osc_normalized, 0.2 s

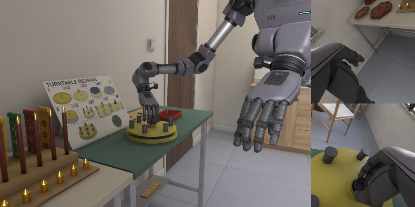R 420 -415 74, -1 -1 -100, 20 98 -1, 25, tips 15 28 124, 22 67 125, 5 69 126, -12 62 121, -31 63 109. L 603 194 205, 0 0 -100, -100 0 0, 96, tips 15 12 123, 26 -105 124, 5 -106 125, -16 -106 122, -40 -102 103. Base. Camera 1047 419 360, -60 -78 -19, -79 61 1

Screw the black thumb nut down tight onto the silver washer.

[-0.001, 0.005, -0.001, 0.005, 0.000, -0.650, 0.78, 0.000, 0.000, 0.000, 0.000, 0.000, 0.000, 0.000, 0.000, 0.000, 0.000, 0.000, 0.000, 0.000, 0.000, 0.000, 0.000, 0.000, 0.000, 0.000, 0.000, 0.000, -1.00, 0.000, 0.000, 0.000, 0.000, 0.000, 0.000, 0.000, 0.000, 0.000, 0.000, 0.000, 0.000, 0.000, 0.000, 0.000, 0.000, 0.000, 0.000]
